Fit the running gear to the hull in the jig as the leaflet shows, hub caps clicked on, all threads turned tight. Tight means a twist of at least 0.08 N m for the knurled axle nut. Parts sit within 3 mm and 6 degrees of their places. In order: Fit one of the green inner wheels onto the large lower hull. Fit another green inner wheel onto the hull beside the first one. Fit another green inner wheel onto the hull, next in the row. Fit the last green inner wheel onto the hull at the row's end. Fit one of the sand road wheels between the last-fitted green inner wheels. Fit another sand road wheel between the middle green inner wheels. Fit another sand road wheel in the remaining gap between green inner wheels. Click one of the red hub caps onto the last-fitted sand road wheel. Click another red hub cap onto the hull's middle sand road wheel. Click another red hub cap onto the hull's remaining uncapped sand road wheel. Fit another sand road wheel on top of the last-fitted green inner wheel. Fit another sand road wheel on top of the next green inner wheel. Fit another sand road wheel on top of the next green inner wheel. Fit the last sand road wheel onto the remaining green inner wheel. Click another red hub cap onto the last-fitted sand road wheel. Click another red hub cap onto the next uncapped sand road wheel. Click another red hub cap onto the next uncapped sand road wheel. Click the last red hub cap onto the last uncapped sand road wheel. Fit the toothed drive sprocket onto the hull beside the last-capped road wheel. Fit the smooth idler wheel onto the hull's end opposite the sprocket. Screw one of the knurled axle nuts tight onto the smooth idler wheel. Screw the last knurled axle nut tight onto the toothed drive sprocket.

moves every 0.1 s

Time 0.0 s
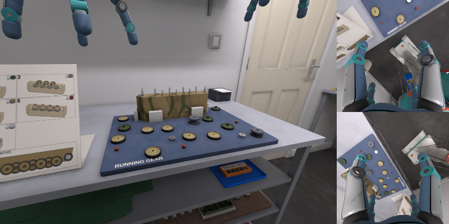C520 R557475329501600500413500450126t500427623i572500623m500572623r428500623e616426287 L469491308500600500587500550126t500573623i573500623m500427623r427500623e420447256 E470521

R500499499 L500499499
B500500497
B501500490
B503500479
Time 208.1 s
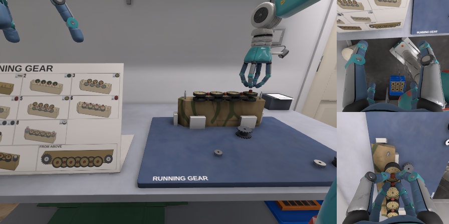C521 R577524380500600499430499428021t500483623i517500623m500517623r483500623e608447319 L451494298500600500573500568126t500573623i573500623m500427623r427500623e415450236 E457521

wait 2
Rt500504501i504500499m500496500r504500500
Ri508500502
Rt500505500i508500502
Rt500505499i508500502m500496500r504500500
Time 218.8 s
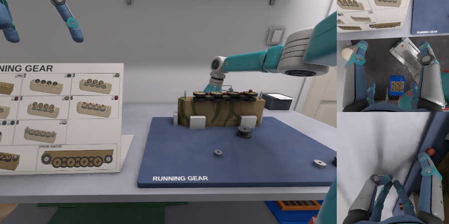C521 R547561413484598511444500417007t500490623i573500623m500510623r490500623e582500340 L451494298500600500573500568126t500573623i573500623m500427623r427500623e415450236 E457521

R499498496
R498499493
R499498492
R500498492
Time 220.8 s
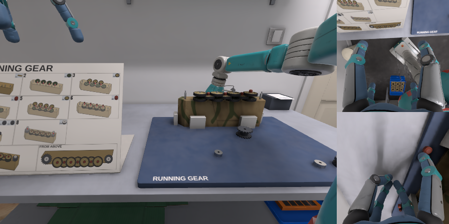C520 R552559413484598511443500418007t500490623i573500623m500510623r490500623e586497340 L451492300500600500574500567126t500573623i573500623m500427623r427500623e414448239 E457521

R510498497
R505498499
R499499500
R497499500
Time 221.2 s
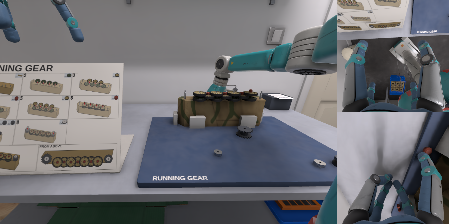C521 R552561412483598511444500417007t500490623i573500623m500510623r490500623e586499338 L451494298500600500573500568126t500573623i573500623m500427623r427500623e415450236 E457521

hold
hold
R500499496
R500499493
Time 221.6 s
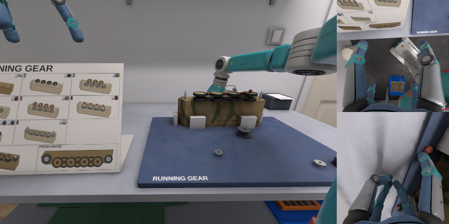C521 R551561412484598511444500417007t500490623i573500623m500510623r490500623e586499338 L451494298500600500573500568126t500573623i573500623m500427623r427500623e415450236 E457521

R501498494
R503498498
R508499501
R511499501
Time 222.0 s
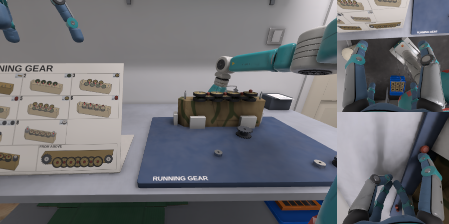C521 R552561410484598511444500417007t500490623i573500623m500510623r490500623e588499338 L451494298500600500573500568126t500573623i573500623m500427623r427500623e415450236 E457521

R505498500
R498498499
hold
hold
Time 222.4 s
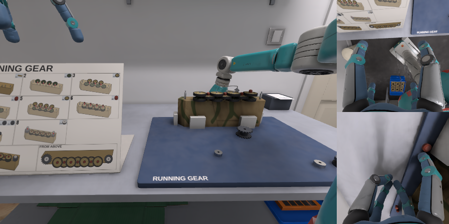C521 R553561410484598511444500417007t500490623i573500623m500510623r490500623e588499337 L451494298500600500573500568126t500573623i573500623m500427623r427500623e415450236 E457521

hold
R502498497
R503498496
R504499497
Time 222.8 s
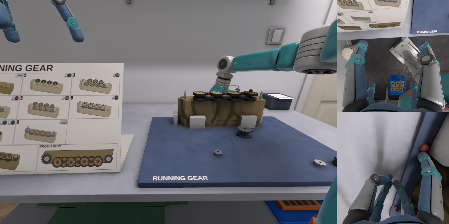C521 R554561410484598511444500417007t500490623i573500623m500510623r490500623e590498337 L451494297500600500573500568126t500573623i573500623m500427623r427500623e415450236 E457521

R503499499
R505499500
R507498501
R507498501
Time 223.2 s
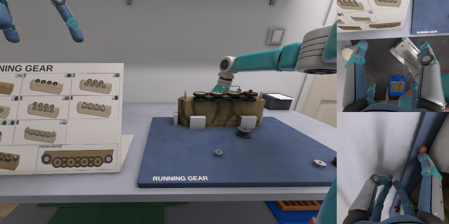C521 R556561410484598511444500417007t500490623i573500623m500510623r490500623e591498337 L451494298500600500573500568126t500573623i573500623m500427623r427500623e415450236 E457521

R506498501
R502499500
R498499499
R497499498
